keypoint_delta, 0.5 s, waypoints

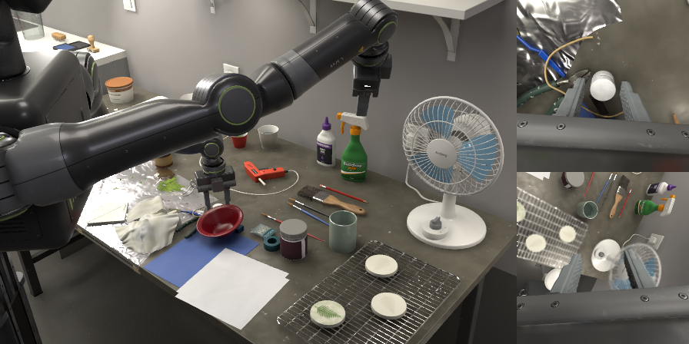R 184 444 1059, 3 87 50, 13 -50 86, 55. L -167 918 1414, 0 100 0, 97 0 26, 46. Camera 945, -3 50 87, 100 5 0

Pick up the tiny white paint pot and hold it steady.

R500500500 L499500499458500490546500514
